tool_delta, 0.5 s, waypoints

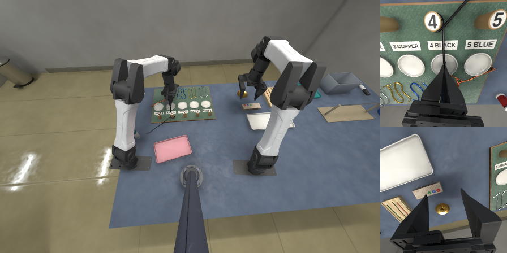R 314 510 481, -4 100 -4, -100 -4 4, 75. L -120 600 511, 0 100 -2, -99 1 15, 2. Camera 620, 0 86 51, 100 0 0

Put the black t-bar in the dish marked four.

R500500500 L498500500500500500498
